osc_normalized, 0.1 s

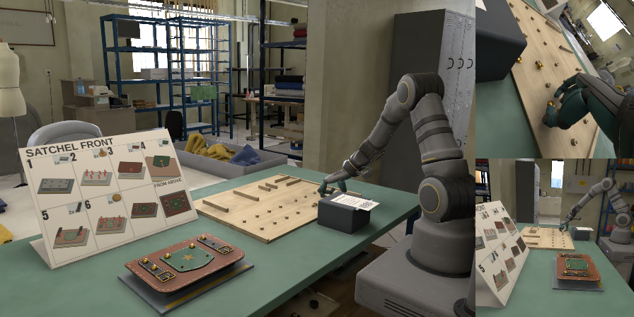R 457 -162 11, 6 3 -100, 86 50 7, 11, tips 14 22 90, 14 56 91, 6 37 62. Base. Camera -171 876 450, 70 -67 -24, -69 -72 -1

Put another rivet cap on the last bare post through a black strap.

[0.000, 0.000, 0.000, 0.000, 0.000, 0.000, 0.71, 0.000, 0.000, 0.000, 0.000, 0.000, 0.000, 0.000, 0.000, 0.000, 0.000, 0.000, 0.000]
